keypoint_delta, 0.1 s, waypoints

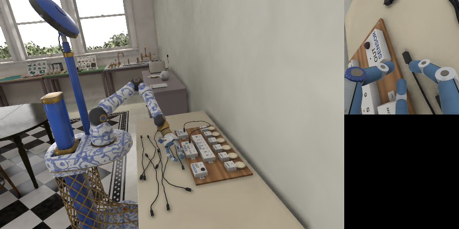R -21 697 1065, 40 65 -64, -35 76 55, 27, tips 0 -21 147, 19 11 147, -19 10 147. Base. Camera 750, -3 38 93, 100 9 0

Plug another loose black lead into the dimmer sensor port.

R514517475483505494490498491t500501499i500500500m501500499 B500500500
